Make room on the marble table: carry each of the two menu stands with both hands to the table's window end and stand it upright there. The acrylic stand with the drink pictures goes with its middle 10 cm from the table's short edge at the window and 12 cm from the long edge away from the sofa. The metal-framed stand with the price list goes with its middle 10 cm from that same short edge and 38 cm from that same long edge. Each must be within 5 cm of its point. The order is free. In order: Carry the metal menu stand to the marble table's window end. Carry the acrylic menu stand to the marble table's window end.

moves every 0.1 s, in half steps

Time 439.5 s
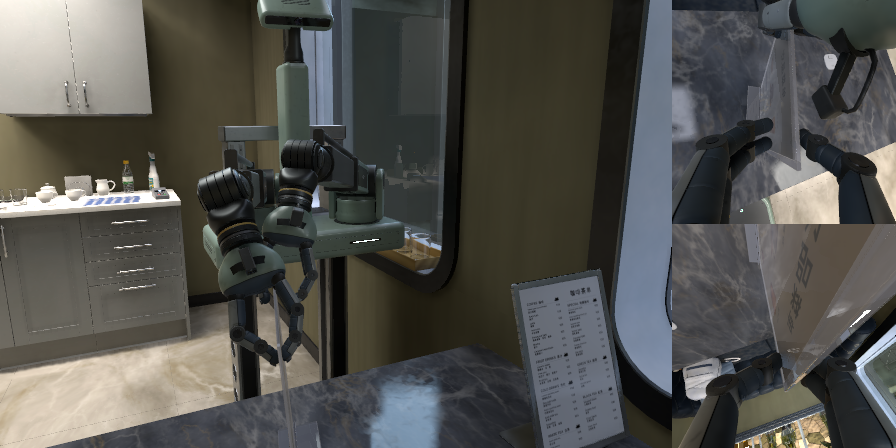C512 R481570387537577448592474528000t500491644i512507645m488507645e456526444 L476566426486587453403478489024t500521645i512481647m488480647e490517479

Lt500495500i500505500m500505500
Lt500495500i500506500m500506500
Lt500495500i500505500m500505500
Lt500495500i500505500m500505500
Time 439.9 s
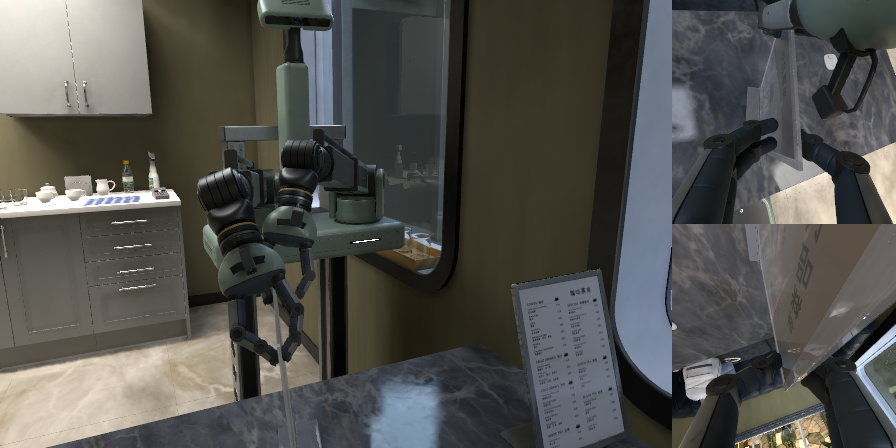C512 R481570387537577448592474528000t500491644i512507645m488507645e456526444 L476566426486587453403478489012t500516645i512486647m488486647e490517479

Lt500495500i500506500m500505500
Lt500495500i500506500m500505500
Lt500495500i500506500m500505500
Lt500499499i500503499m500502499
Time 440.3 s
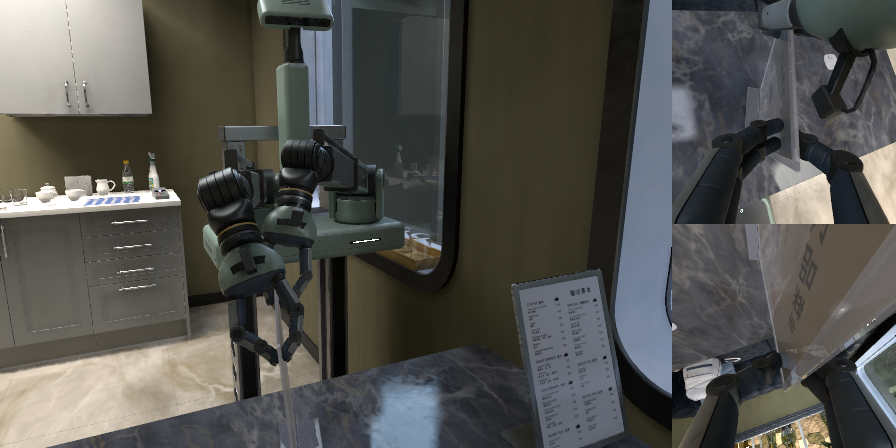C512 R481570387537577448592474528000t500491644i512507645m488507645e456526443 L476566426486587453403478489003t500511646i512493647m488490647e490517479

Lt500486493i500510495m500511495
Lt500475484i500519489m500520489
Lt500468479i500524486m500525486
Rt500528482i500477488 Li500523487
